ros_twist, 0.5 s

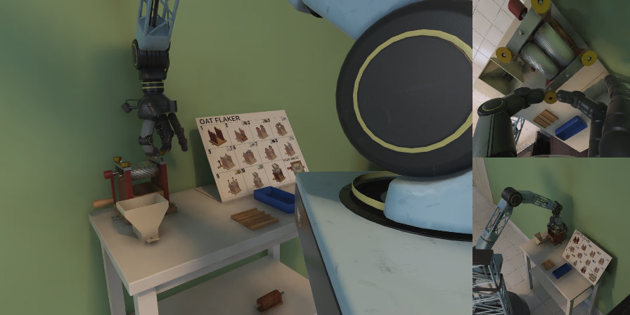R 520 -559 980, -1 0 -100, -18 -98 0, 19, tips 0 -23 158, 30 104 171, 0 19 160, -30 104 172. Base. Camera 216 295 1155, 9 -97 -22, -100 -9 -4

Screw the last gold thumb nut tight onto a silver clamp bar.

twist: {linear: {x: 0.000, y: -0.001, z: -0.014}, angular: {x: 0.00, y: 0.00, z: 0.00}}
gripper: {position: 0.004}
thumb: {thumb_x: 0.000, thumb_y: 0.000, thumb_z: 0.000}
index: {index_x: 0.000, index_y: 0.000, index_z: 0.000}
middle: {middle_x: 0.000, middle_y: 0.000, middle_z: 0.000}
ring: {ring_x: 0.000, ring_y: 0.000, ring_z: 0.000}
cmd_vel: {linear: {x: 0.000, y: 0.000}, angular: {z: 0.000}}
